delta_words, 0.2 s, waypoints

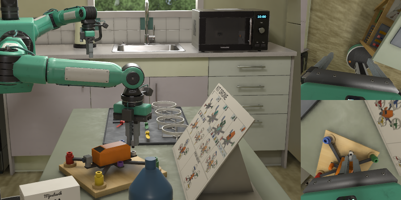R -58 460 1314, 0 100 0, 93 0 -37, 12. L -318 317 2281, 0 100 0, 25 0 -97, 110. Base. Camera 1341, 0 24 97, 100 1 0

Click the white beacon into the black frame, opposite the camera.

R down 19 close 12 L away 1 tipaway 0 B500500500
